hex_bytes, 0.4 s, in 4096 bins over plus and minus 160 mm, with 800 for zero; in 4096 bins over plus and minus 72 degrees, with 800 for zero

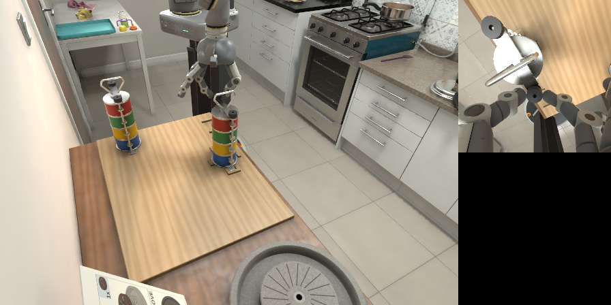R -32 445 830, 0 100 0, -99 0 11, 25, tips 0 -26 175, 30 109 168, 0 23 178, -30 109 168. Base. Camera 701, 1 64 77, 100 -1 0

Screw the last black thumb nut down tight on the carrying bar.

80E7FB8017FB8042BBCFD8007F080080087B7B380082280380087B7B4800800800
